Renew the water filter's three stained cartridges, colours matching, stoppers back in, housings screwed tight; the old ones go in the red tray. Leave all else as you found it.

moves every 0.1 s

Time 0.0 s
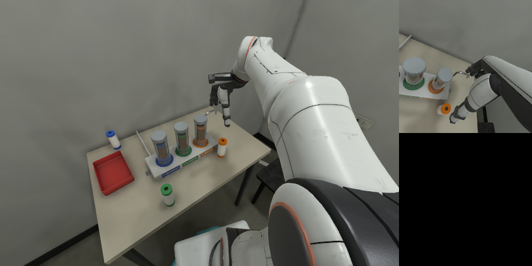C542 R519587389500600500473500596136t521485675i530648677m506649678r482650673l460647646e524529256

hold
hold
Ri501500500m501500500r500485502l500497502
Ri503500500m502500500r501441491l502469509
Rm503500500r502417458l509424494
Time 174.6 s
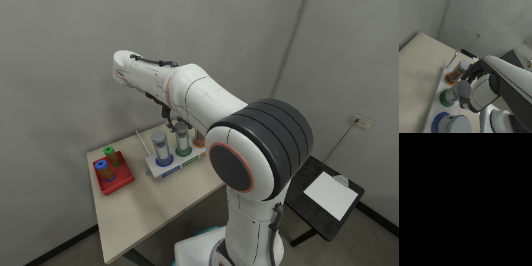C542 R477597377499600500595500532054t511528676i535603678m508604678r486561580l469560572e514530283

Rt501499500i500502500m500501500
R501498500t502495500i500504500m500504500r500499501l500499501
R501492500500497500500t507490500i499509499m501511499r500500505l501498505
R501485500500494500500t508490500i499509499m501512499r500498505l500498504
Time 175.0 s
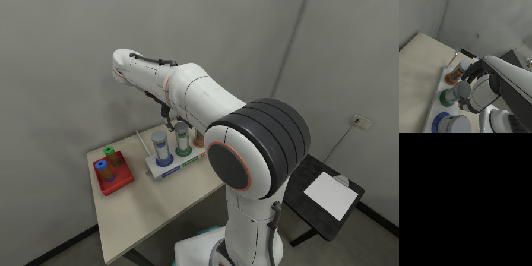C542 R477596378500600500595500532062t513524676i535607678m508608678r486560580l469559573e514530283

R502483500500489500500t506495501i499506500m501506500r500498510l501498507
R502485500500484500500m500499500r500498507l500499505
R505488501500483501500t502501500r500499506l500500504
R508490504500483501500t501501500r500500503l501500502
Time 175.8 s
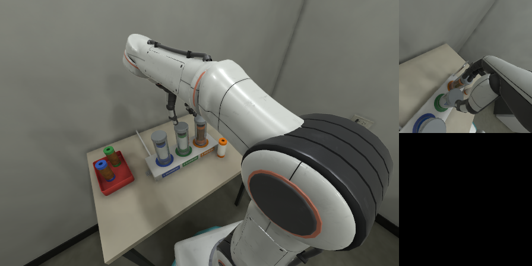C542 R482587381500600499569501572075t521518677i534615678m509615678r486557594l470556583e524528271

R512498507501483500500
R512498507501483500500l501500501
R512499507501483501500
R512498507501482501500
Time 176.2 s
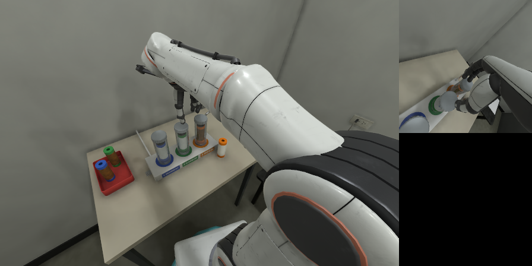C542 R486586384500600499550501586075t521518677i534615678m509615678r486557594l470555584e528528265

R512499506501482500500
R512500507501483500500
R512501507501483501500
R512501507500483501500
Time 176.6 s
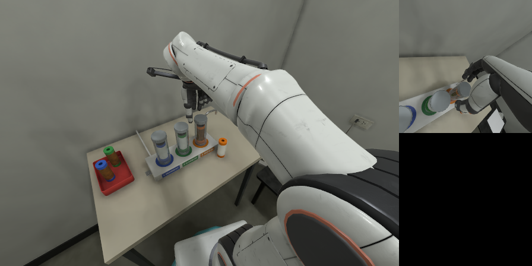C542 R491587387500600499522501598075t521518677i534615678m509615678r486557594l470556585e529528260

R512501506501483501500
R512502506501483500500
R512503506501483500500
R510505507500483501500
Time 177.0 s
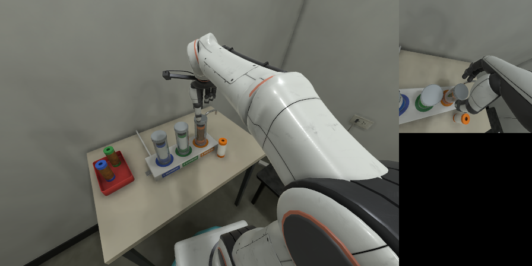C542 R496588390501600499495501600075t521518677i534615678m509615678r486557594l470556585e528528259

R508507505500484501500
R506509503501486501500
R504509501501489501500
R502509500501492500500
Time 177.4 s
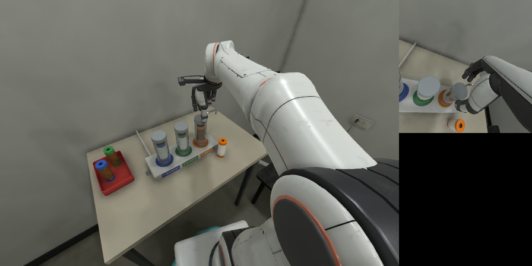C542 R498591392500600499474501596075t521518677i534615678m509615678r486557594l470556585e527528260

R500509500500496500500
R500509499
R501509499
R501507499
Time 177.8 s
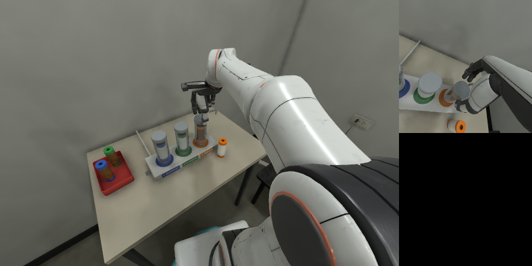C542 R498596392500600499470501595075t521518677i534615678m509615678r486557594l470556585e527528260

R501503500
R500502500
hold
hold
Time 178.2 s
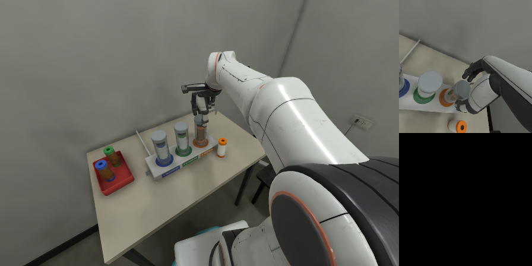C542 R498597392500600499470501595075t521518677i534615678m509615678r486557594l470556585e527528260

hold
Rt500505500i499495500m500495500
hold
Rt500505500i500495500m500495500
Rt500504500i500495500m500496500
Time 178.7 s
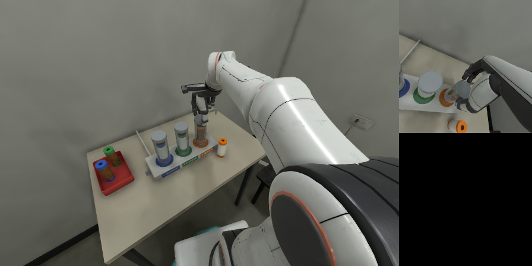C542 R498597392500600499470501595066t521522677i533610678m509610678r486557594l470556585e527528260

Rt500504500i500495500m500496500
Rt500504500i500494500m500496500
Rt500499500i500494500m500496500
Ri500494500m500496501
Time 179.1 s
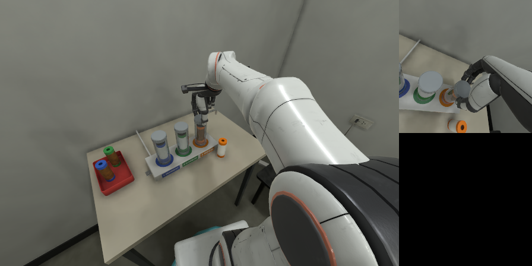C542 R498597392500600499470501595057t521525677i534604678m508604678r486557594l470556585e527528260

Ri500499500m500496501
Rm500495500
Rt500506499i500495499m500497499
R501500499t501521497i499487498m500491497r500500497l500500497
Rt503535492i498481495m500484494r500500496
Rt503540489i497478494m500481493r500500496l501501496
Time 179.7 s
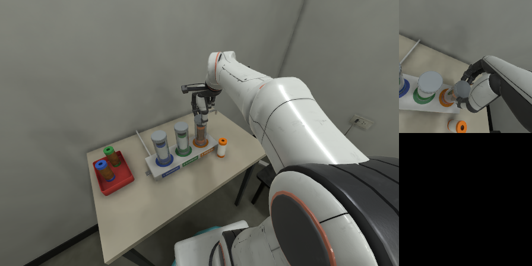C542 R498597392500600499470501595053t521527676i534601678m509601678r486557592l470556582e527528260

R501500499500495500500r500500496l501501496
R501499499500484500500t503540489i497477494m499480493r500500496
R500499500500476500500r500500496l500501497
R499499500500472500500r499501496l500501497
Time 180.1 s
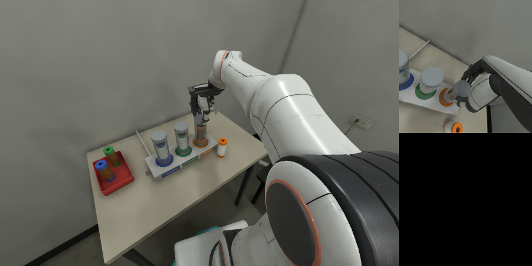C542 R498597392501600499452501588051t525528676i534602678m508600678r486557587l470557578e526528263

R499499499500470501500
R500499499500468501500t498539489r500501496l500501497
R500499500500467501500
R500499500500477501500r500501497l500501497
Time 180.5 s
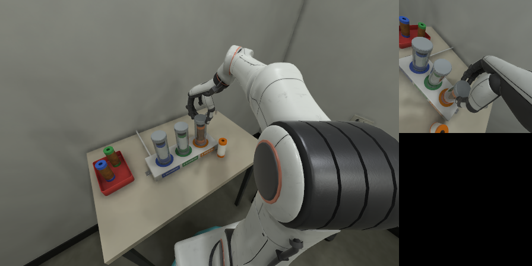C542 R498597392501600500418501557051t522528676i534601678m508600678r486558582l469558574e526528275

R501499500499490501500
Rr499502498
R501499500500500500500
Rt501536491i498480495m500483494
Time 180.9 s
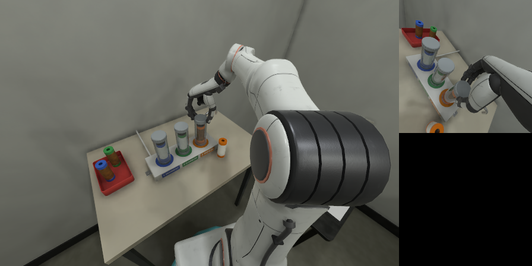C542 R498597392500600499413501549051t522528676i534601678m508600678r486560580l469559572e526528278

Rt500517497i499491498m500492498
Rt500499500i499500500m499500500r500499501
R501498500t500499500i500501500m500501500
Rt500499500i500501500m500501500
Rt500499500i500502500m500502500
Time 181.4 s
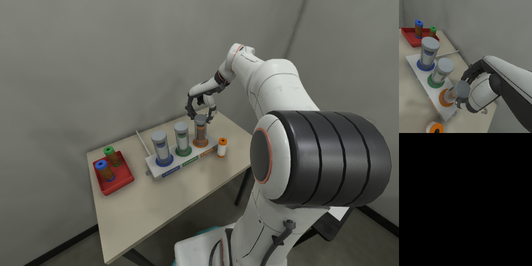C542 R498597392500600499413501549056t522525677i534603678m508602678r486559581l469559572e526528278

Rt500497500i500503500m500503500
R496498502t499492500i499510500m500510500r500499503l501498505
R489497505i499510500m501511500r500498509l500498504
R491498513500502500500t500496500l501498508
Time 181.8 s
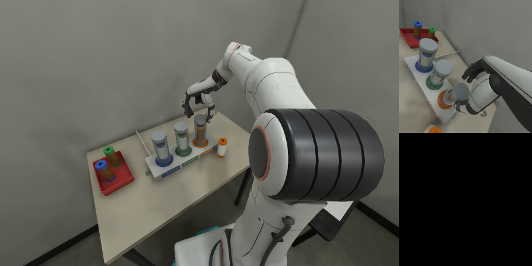C542 R495596394500600499413501549078t522514677i534614678m508613678r486557587l469557577e526528279

R499498522500505500500t500502500r500500504
R498499528500507500500t499507500r500500503l500500504
R491499527501507500500t499510500r500500503l500500503
R482499520501507500500t501511500r500500503
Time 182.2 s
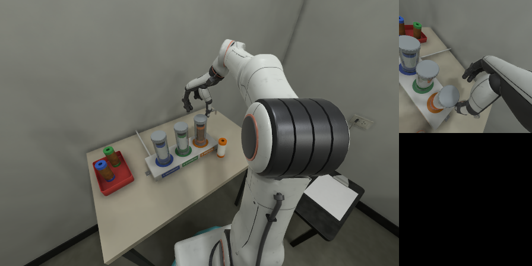C542 R494596404501600499417501556081t518512676i533615678m509615678r486557591l469556582e525530287

R476499511501508501500t504511500r500500503
R474499502501508501500t506509500l501499501
R476499492501508501500t508505500
R482499483501508500500t509501501
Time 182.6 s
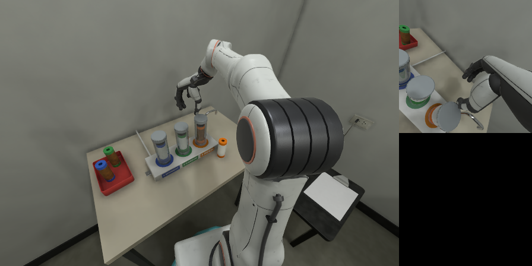C542 R483595405501600499425501566066t520527676i533615678m509615678r486557594l470555584e524530287

R489499477501508500500t508496501
R499499475501508501500t505493501
R509499475500508501500t502491500
R518499479500507500500t499489500
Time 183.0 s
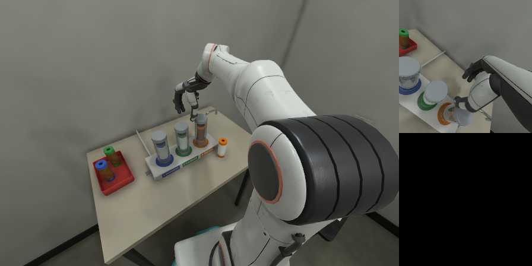C542 R484595396500600500433500574069t528524676i533615678m509615678r486557594l470555584e525528275

R525500485500507500500t496489500
R530500495499507500500t493491500
R532500505500506499500t491493500
R527500515500506499500t490499500
